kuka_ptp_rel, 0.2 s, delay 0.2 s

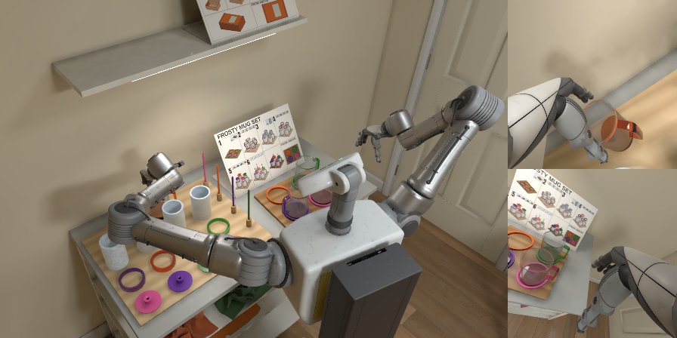R joints -3 146 -32 131 42 -1 92, 489 -464 270, 0 0 -100, 100 0 0, 104, tips 9 -10 133, 25 112 135, 7 113 135, -11 113 131. L joints 76 66 -86 96 53 -57 77, 764 352 147, 1 0 -100, -96 -27 -1, 104, tips 9 10 133, 26 -111 135, 7 -112 135, -11 -44 71. Torso joints 693. Base. Camera -547 536 1320, 69 -33 -64, -42 -91 1

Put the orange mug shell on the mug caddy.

L: PTP_REL {A1 -0.09, A2 -0.07, A3 0.00, A4 -0.10, A5 -0.09, A6 0.07, A7 0.02}
